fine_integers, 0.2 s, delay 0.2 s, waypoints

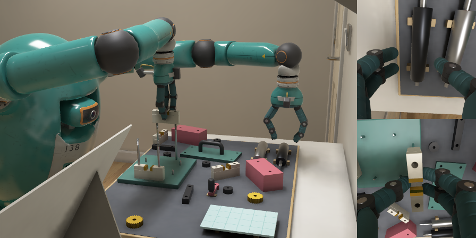R 345 136 966, 0 4 -100, -14 99 4, 10, tips 0 -15 145, 12 12 146, -12 12 146. L 656 295 887, 1 0 -100, -99 -15 -1, 46, tips 0 32 145, 12 -31 147, -12 -31 147. Base. Camera 898 -932 1285, -42 87 -27, 90 43 -2
34491,13623,96564,-2202,31326,577,1003,0,-1468,14494,1151,1244,14635,-1152,1248,14627,65596,29470,88747,-23804,20416,-36,4577,0,3172,14549,1152,-3114,14695,-1152,-3115,14695,0,0,0

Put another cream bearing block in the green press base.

34490,13698,95949,-2370,31395,625,0,0,560,13490,1151,-365,13882,-1151,-364,13878,65602,29476,88834,-23863,20326,-33,4609,0,3177,14580,1152,-3049,14706,-1151,-3049,14705,-31,35,-2
